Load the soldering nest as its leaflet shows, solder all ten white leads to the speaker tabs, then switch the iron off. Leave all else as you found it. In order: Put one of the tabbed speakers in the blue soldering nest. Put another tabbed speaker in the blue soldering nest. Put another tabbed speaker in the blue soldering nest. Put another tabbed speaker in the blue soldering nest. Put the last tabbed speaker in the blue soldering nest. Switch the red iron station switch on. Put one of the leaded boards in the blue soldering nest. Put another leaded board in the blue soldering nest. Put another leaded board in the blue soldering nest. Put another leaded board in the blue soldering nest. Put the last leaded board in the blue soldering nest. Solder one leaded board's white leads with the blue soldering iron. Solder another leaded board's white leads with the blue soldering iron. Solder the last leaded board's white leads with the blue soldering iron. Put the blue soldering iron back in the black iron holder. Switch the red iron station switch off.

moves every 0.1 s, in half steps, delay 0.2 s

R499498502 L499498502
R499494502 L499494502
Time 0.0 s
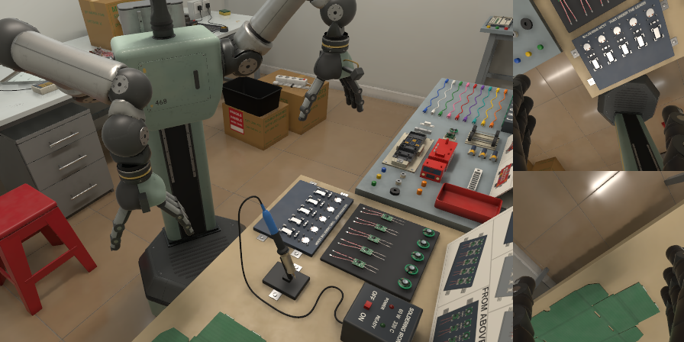C535 R442638392499600500592500540126t500425645i523574647m500574647r477574647e382551436 L543605465500600500408500460126t500576645i523426647m500426647r477426647e539532540

R497482501e504486498 L499482502e499484495
R496466502e504468498 L496466502e500466496
R498454503e505458499 L496452502e499456495
R498446503e506456501 L498444503e492454493
R499450502e506460501 L499450502e495458492
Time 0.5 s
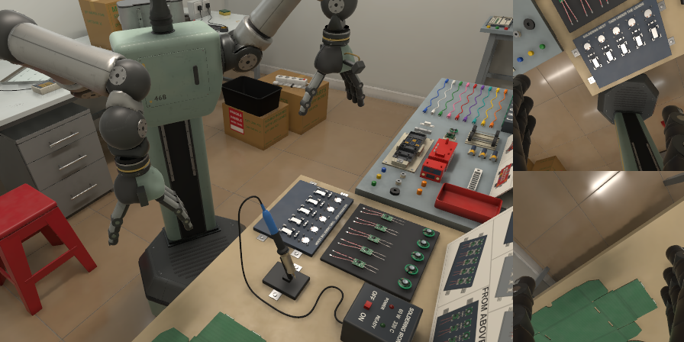C535 R442631392499600500592501540126t500425645i523574647m500574647r477574647e382544436 L543598465499600501408500460126t500576645i523426647m500426647r477426647e539526540

R497454501e505460499 L497456501e497458493
R497460501e505462499 L497460501e500458493
R499458502e505460499 L499458502e500458493
R499458502e505460499 L499456502e501460494
R499464502e505464496 L498462503e503462495
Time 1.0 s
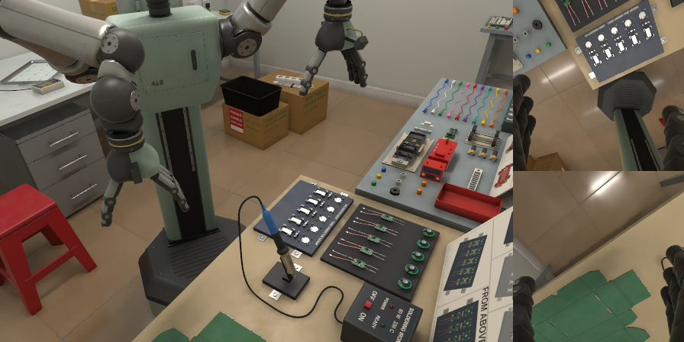C535 R442619392499600500592500540126t500425645i523574647m500574647r477574647e382533436 L543586465499600501408500460126t500576645i523426647m500426647r477426647e538514540

R498478503e503474495 L498478503e506472494
hold
R497498501 L497498501
L497498501
hold
